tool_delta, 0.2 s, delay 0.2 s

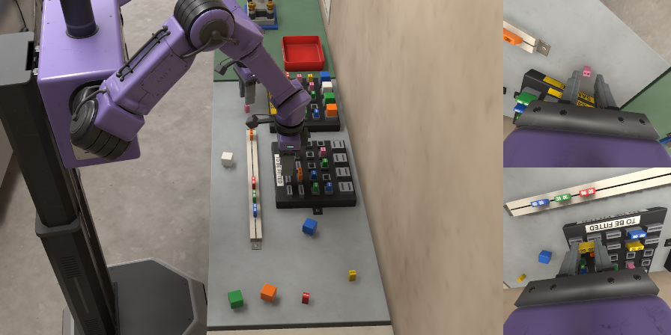R 80 1025 1055, -1 100 -1, -3 1 100, 28. L -21 1069 1398, 0 100 0, -39 0 92, 30. Base. Camera 1987, -1 70 72, 100 1 0

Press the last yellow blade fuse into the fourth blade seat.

R490516521499499500472 L500500500500500500500 B500500500
